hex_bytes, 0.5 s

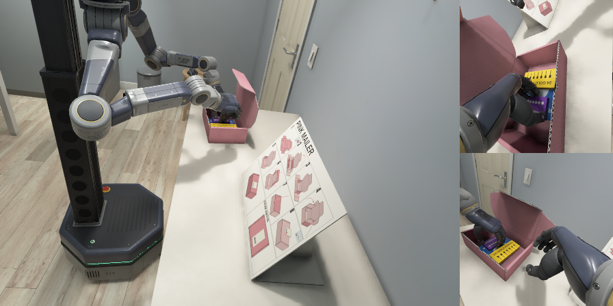R 48 490 967, 3 88 48, 86 -26 43, 44, tips 15 17 124, 21 76 125, 4 77 126, -12 76 122, -28 79 109. L 30 615 1172, 0 100 0, -70 0 71, 44, tips 14 -18 124, 21 -76 126, 4 -76 125, -13 -77 121, -27 -79 110. Base. Camera 660, 8 56 82, 99 -15 0

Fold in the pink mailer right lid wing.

447B598CE813BAD87B8968008008008008008008008008008008008008008008007FD7FD8038008008008A48008008008008008007F37F9807800800800800800800800800800
